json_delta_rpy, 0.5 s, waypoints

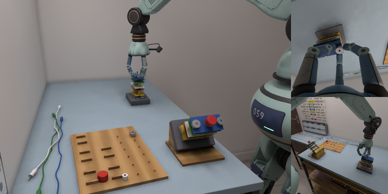R 425 -431 137, 0 2 -100, 71 70 2, 22, tips 0 -19 146, 16 10 147, -17 9 146. Base. Camera 708 654 405, -26 -91 -32, -96 28 0

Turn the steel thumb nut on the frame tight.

{"arm": {"position": {"x": -0.9, "y": 0.1, "z": 10.0}, "rotation": {"roll": -0.5, "pitch": 0.1, "yaw": 0.0}, "grip": 0.18, "thumb": {"thumb_x": 0.0, "thumb_y": -1.5, "thumb_z": 0.0}, "index": {"index_x": 2.4, "index_y": 1.3, "index_z": 0.0}, "middle": {"middle_x": -1.4, "middle_y": 1.3, "middle_z": 0.0}}, "base": {"forward": 0.1, "left": 0.0, "turn_left": 0.0}}
